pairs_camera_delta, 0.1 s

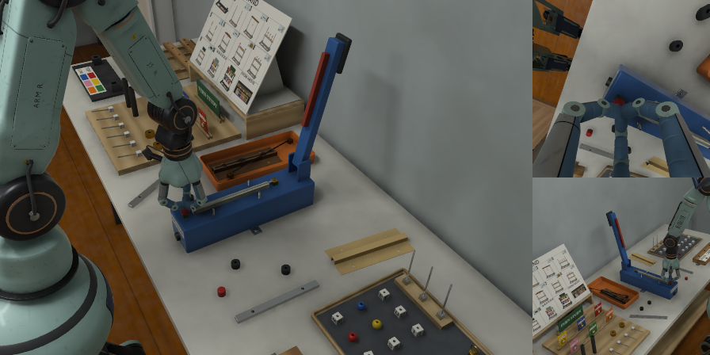R -181 66 1143, 1 78 63, 87 -31 38, 0, tips 0 -7 132, 6 3 133, -6 3 132. Base. Camera 863, 0 -78 -62

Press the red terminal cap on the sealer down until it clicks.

position x=+1 y=-11 z=-12 rotation rx=-0.1 ry=+0.0 rz=+0.0 thumb thumb_x=+0 thumb_y=+7 thumb_z=-5 index index_x=-11 index_y=-6 index_z=-8 middle middle_x=+11 middle_y=-6 middle_z=-8
